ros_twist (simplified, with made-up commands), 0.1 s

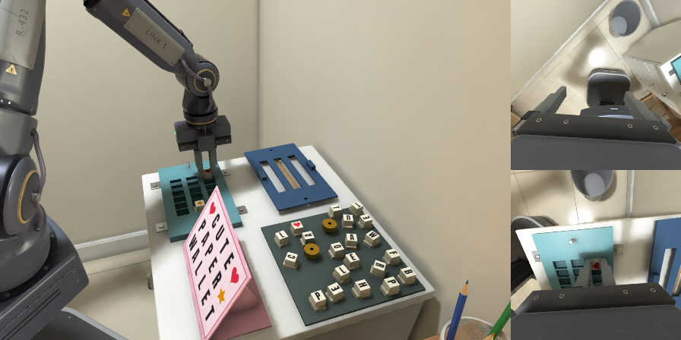R 451 -262 751, 0 0 -100, 70 -71 0, 17. L 368 168 958, 0 0 -100, 0 -100 0, 110. Base. Camera -94 -667 1226, 72 37 -58, 46 -89 -1

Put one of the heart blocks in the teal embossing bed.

right_twist: {linear: {x: 0.000, y: 0.000, z: 0.000}, angular: {x: 0.00, y: 0.00, z: 0.00}}
right_gripper: {position: 0.032}
left_twist: {linear: {x: 0.000, y: 0.000, z: 0.000}, angular: {x: 0.00, y: 0.00, z: 0.00}}
left_gripper: {position: 0.110}
cmd_vel: {linear: {x: 0.000, y: 0.000}, angular: {z: 0.00}}
